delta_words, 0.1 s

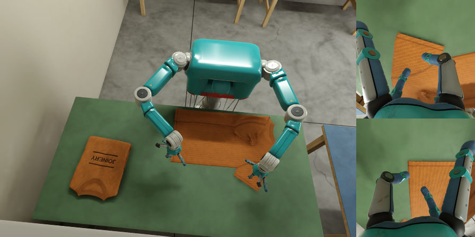R 17 1250 434, 1 100 1, 76 -1 65, 37, tips 0 -25 123, 94 0 110, 0 25 123, -96 0 109. L 478 1245 305, 1 100 -7, -91 -2 -41, 37, tips 0 25 123, 96 0 109, 0 -25 123, -93 0 112. Base. Camera 1353, 3 88 47, 100 -3 0

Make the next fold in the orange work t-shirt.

R right 1 down 10 away 3 ccw 8 close 1t500500500i502500498m500500500r500500500 L left 3 down 10 near 1 tipaway 1 ccw 6 open 1t500500500i501500500m500500500r496500496
